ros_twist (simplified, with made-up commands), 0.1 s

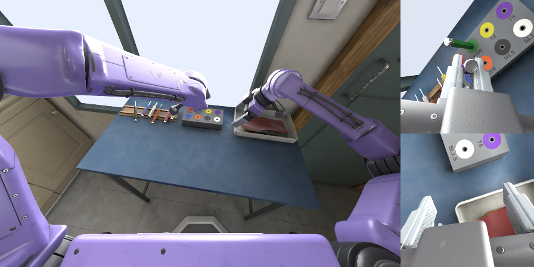R 545 -163 109, 23 44 -87, 94 -32 9, 93. L 576 1 155, 67 -11 -73, -71 -37 -60, 15. Base. Head 0 52. Camera 125 0 518, 62 0 -79, 0 -100 0

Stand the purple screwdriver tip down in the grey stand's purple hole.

right_twist: {linear: {x: 0.000, y: 0.000, z: 0.000}, angular: {x: 0.00, y: 0.00, z: 0.00}}
right_gripper: {position: 0.093}
left_twist: {linear: {x: 0.033, y: -0.067, z: -0.003}, angular: {x: -0.33, y: 0.10, z: 0.46}}
left_gripper: {position: 0.000}
cmd_vel: {linear: {x: 0.000, y: 0.000}, angular: {z: 0.00}}
head: {pan: 0.00, tilt: 0.00}
